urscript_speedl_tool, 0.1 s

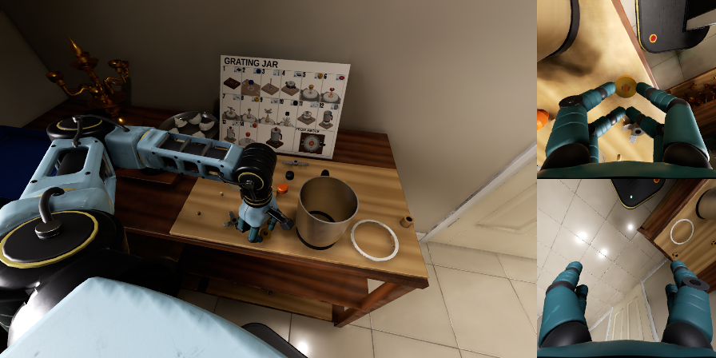R 420 147 23, 0 100 0, -48 0 88, 112, tips 19 -66 131, 19 66 131, -19 66 131, -19 -66 131. L -23 492 263, 0 100 0, -66 -1 -75, 24, tips 19 19 131, 19 -21 131, -19 -8 127, -19 6 127. Base. Head 33 49. Camera 527, 0 75 66, 100 0 0

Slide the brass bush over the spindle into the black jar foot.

speedl(in_tool([0.000, 0.000, 0.000, 0.00, 0.00, 0.00]), a=5) # right
rq_move(0) # right
set_thumb([0.000, 0.000, 0.000]) # right
set_index([0.000, 0.000, 0.000]) # right
set_middle([0.000, 0.000, 0.000]) # right
set_ring([0.000, 0.000, 0.000]) # right
speedl(in_tool([-0.004, -0.001, -0.007, 0.00, 0.00, 0.00]), a=5) # left
rq_move(233) # left
set_thumb([0.000, 0.017, 0.006]) # left
set_index([0.000, -0.026, 0.005]) # left
set_middle([0.000, -0.023, 0.005]) # left
set_ring([0.000, 0.022, 0.004]) # left
set_base([0.000, 0.000, 0.00])
set_head([0.00, 0.00])
